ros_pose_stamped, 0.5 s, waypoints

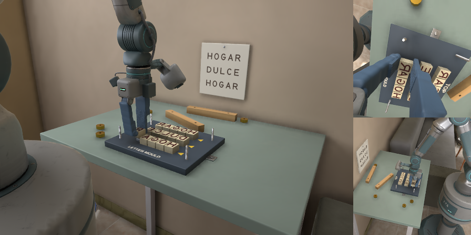R 323 -275 47, 0 -1 -100, 69 -72 1, 28. Base. Camera -348 -220 311, 92 -22 -32, -22 -97 2
pose: {position: {x: 0.3234, y: -0.2747, z: 0.0473}, orientation: {x: 0.928, y: 0.371, z: 0.001, w: 0.003}}
gripper: {position: 0.0283}
base: {forward: 0.0000, left: 0.0000, turn_left: 0.000}

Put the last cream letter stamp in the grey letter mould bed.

pose: {position: {x: 0.3232, y: -0.2753, z: 0.0245}, orientation: {x: 0.927, y: 0.374, z: 0.000, w: 0.000}}
gripper: {position: 0.0165}
base: {forward: 0.0000, left: -0.0001, turn_left: 0.000}
